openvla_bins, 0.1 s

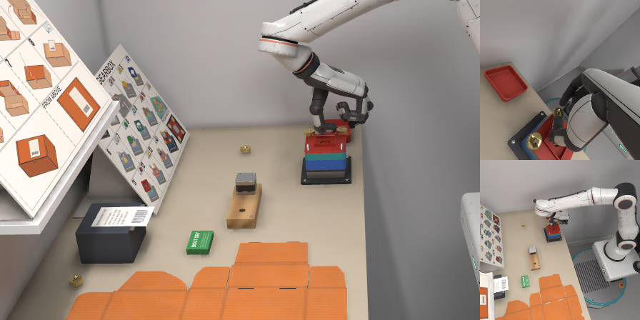R 242 -67 1871, 13 89 44, 96 -22 16, 14, tips 24 41 154, 25 91 157, 9 62 103, -14 56 88, -31 56 81. Base. Camera 1677, -9 -89 -44

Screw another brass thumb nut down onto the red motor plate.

128 127 129 123 89 108 27 128 128 128 128 128 128 128 128 128 128 128 128 128 128 128 128 128 128
